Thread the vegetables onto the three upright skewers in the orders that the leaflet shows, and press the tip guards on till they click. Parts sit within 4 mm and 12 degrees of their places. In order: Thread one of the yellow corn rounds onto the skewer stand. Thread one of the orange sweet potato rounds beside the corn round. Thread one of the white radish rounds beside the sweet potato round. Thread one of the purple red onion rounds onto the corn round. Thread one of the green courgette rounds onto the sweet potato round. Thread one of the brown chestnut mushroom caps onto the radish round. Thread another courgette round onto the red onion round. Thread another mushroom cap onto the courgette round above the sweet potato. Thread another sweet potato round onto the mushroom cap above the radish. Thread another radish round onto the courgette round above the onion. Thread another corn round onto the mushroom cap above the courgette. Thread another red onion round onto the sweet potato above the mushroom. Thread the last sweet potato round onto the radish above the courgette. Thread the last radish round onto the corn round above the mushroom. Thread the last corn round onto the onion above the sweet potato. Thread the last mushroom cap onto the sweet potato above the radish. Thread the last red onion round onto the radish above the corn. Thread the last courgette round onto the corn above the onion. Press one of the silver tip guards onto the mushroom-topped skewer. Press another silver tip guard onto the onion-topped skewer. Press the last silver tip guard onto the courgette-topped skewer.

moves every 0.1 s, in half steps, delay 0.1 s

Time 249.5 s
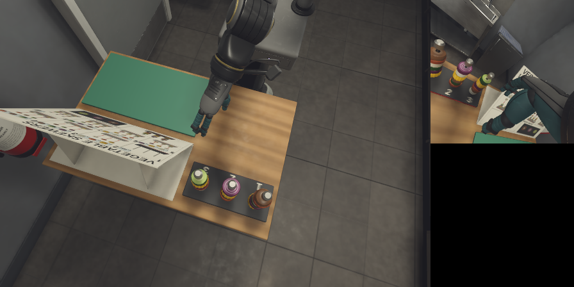C570 R503615309500600500436500423070t513498605i518581606m503580605e536549404

hold
hold
hold
hold
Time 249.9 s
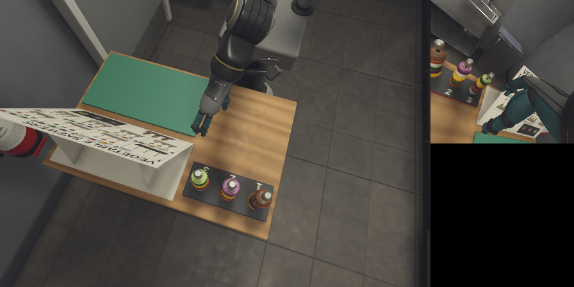C570 R503615309500600500436500423070t513498605i518581606m503580605e536549404

done
